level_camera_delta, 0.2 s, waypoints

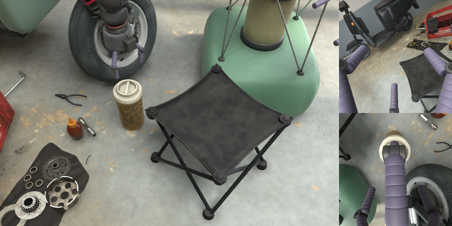R -150 657 697, 0 100 0, -96 0 -27, 101. L 367 394 565, -85 7 -53, -53 -2 85, 102. Camera 970, 0 79 61, 100 0 0

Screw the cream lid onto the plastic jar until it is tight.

R500495500500500500500 L500500500
